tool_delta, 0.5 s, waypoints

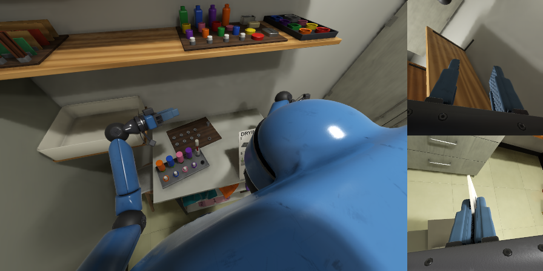R 582 574 539, 77 61 -17, 21 -50 -84, 8. L -130 399 436, 81 8 58, -53 50 68, 45. Base. Head -38 52. Camera 1638, 0 79 61, 100 0 0

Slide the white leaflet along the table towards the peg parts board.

R457481442500500500492 L500500499 B500500500
